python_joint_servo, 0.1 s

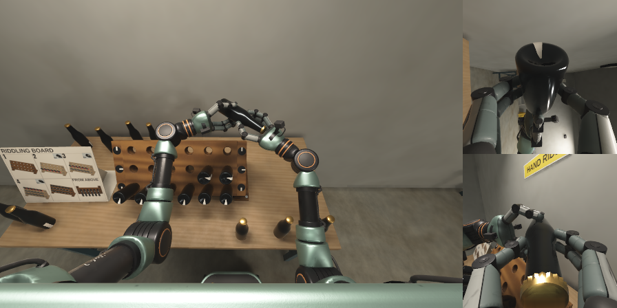R joints 5 -5 108 74 -49 22, 592 -48 466, 68 73 12, 73 -68 4, 42, tips 0 -29 145, 12 30 147, -12 29 146. L joints 24 -5 85 83 -66 103, 628 -7 469, 39 -92 10, -11 6 99, 49, tips 0 34 146, 12 -32 147, -12 -33 147. Torso joints 867. Base. Head 0 52. Camera 130 0 862, 62 0 -78, 0 -100 0
right.servo_j([0.091, -0.079, 1.889, 1.293, -0.861, 0.386])
right.gripper.move(0.042)
right.move_thumb(0.000, -0.029, 0.145)
right.move_index(0.012, 0.030, 0.147)
right.move_middle(-0.012, 0.029, 0.146)
left.servo_j([0.411, -0.079, 1.487, 1.457, -1.155, 1.802])
left.gripper.move(0.049)
left.move_thumb(0.000, 0.034, 0.146)
left.move_index(0.012, -0.032, 0.147)
left.move_middle(-0.012, -0.033, 0.147)
torso.move(0.867)
base.move(0.000, 0.000, 0.000)
head.move(0.000, 0.900)

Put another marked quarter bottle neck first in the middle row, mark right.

right.servo_j([0.091, -0.080, 1.889, 1.299, -0.862, 0.382])
right.gripper.move(0.027)
right.move_thumb(0.000, 0.003, 0.131)
right.move_index(0.012, 0.003, 0.138)
right.move_middle(-0.012, 0.002, 0.137)
left.servo_j([0.412, -0.081, 1.487, 1.455, -1.154, 1.802])
left.gripper.move(0.033)
left.move_thumb(0.000, 0.015, 0.140)
left.move_index(0.012, -0.020, 0.144)
left.move_middle(-0.012, -0.019, 0.144)
head.move(-0.002, 0.900)
